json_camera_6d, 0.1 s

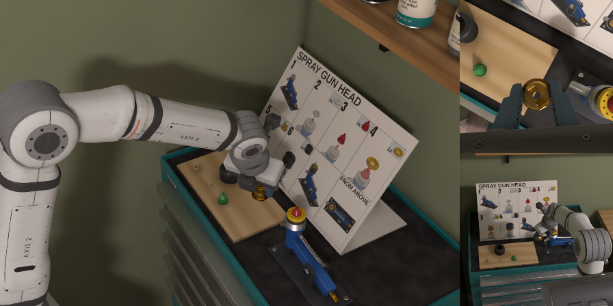R 66 74 1216, 18 47 86, 89 30 -35, 30. Camera 980, 1 -76 -65
{"arm": {"position": [0.066, 0.074, 1.216], "rotation": [0.428, -0.827, 0.363, 0.886, 0.304, -0.350], "gripper": 0.030}}

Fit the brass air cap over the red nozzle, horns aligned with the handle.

{"arm": {"position": [0.084, 0.069, 1.191], "rotation": [0.265, -0.871, 0.413, 0.958, 0.190, -0.214], "gripper": 0.024}}
